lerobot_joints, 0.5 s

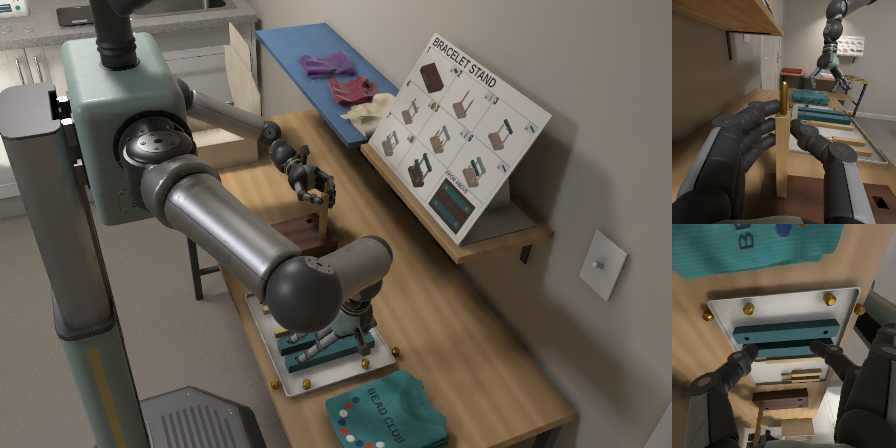R joints 90 75 -120 120 -53 -2 -49, 374 -309 116, 0 27 -96, -100 1 1, 60, tips 0 -40 145, 23 102 130, 0 38 146, -23 103 129. L joints 26 47 -52 78 -35 54 113, 505 119 161, 13 -99 0, -99 -13 -1, 12, tips 0 14 144, 23 -12 147, 0 -15 147, -23 -14 147. Torso joints 845. Base. Camera -17 -1105 1113, 33 72 -61, 92 -39 3
{"right_j1.pos": 90.2, "right_j2.pos": 74.8, "right_j3.pos": -120.0, "right_j4.pos": 120.1, "right_j5.pos": -53.0, "right_j6.pos": -2.4, "right_j7.pos": -49.1, "right_grip.pos": 48, "right_thumb_x.pos": 0.0, "right_thumb_y.pos": -40.0, "right_thumb_z.pos": 144.7, "right_index_x.pos": 23.0, "right_index_y.pos": 101.5, "right_index_z.pos": 130.2, "right_middle_x.pos": 0.0, "right_middle_y.pos": 37.9, "right_middle_z.pos": 146.4, "right_ring_x.pos": -23.0, "right_ring_y.pos": 102.6, "right_ring_z.pos": 129.1, "left_j1.pos": 26.2, "left_j2.pos": 47.2, "left_j3.pos": -52.4, "left_j4.pos": 78.2, "left_j5.pos": -35.4, "left_j6.pos": 53.7, "left_j7.pos": 112.9, "left_grip.pos": 9, "left_thumb_x.pos": 0.0, "left_thumb_y.pos": 14.3, "left_thumb_z.pos": 144.3, "left_index_x.pos": 23.0, "left_index_y.pos": -11.8, "left_index_z.pos": 146.9, "left_middle_x.pos": 0.0, "left_middle_y.pos": -15.3, "left_middle_z.pos": 146.7, "left_ring_x.pos": -23.0, "left_ring_y.pos": -13.8, "left_ring_z.pos": 146.8, "t1.pos": 845.0, "forward.pos": 0.0, "left.pos": 0.0, "turn_left.pos": 0.0}

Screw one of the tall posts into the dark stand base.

{"right_j1.pos": 90.1, "right_j2.pos": 74.8, "right_j3.pos": -120.0, "right_j4.pos": 120.1, "right_j5.pos": -53.0, "right_j6.pos": -2.4, "right_j7.pos": -49.1, "right_grip.pos": 48, "right_thumb_x.pos": 0.0, "right_thumb_y.pos": -39.6, "right_thumb_z.pos": 145.3, "right_index_x.pos": 23.0, "right_index_y.pos": 102.9, "right_index_z.pos": 128.8, "right_middle_x.pos": 0.0, "right_middle_y.pos": 38.3, "right_middle_z.pos": 146.5, "right_ring_x.pos": -23.0, "right_ring_y.pos": 102.5, "right_ring_z.pos": 129.2, "left_j1.pos": 26.5, "left_j2.pos": 46.7, "left_j3.pos": -53.0, "left_j4.pos": 77.1, "left_j5.pos": -35.5, "left_j6.pos": 54.1, "left_j7.pos": 112.4, "left_grip.pos": 0, "left_thumb_x.pos": 0.0, "left_thumb_y.pos": 7.5, "left_thumb_z.pos": 141.9, "left_index_x.pos": 23.0, "left_index_y.pos": -8.0, "left_index_z.pos": 145.8, "left_middle_x.pos": 0.0, "left_middle_y.pos": -11.4, "left_middle_z.pos": 145.8, "left_ring_x.pos": -23.0, "left_ring_y.pos": -8.5, "left_ring_z.pos": 144.8, "t1.pos": 845.0, "forward.pos": 0.0, "left.pos": 0.0, "turn_left.pos": 0.0}
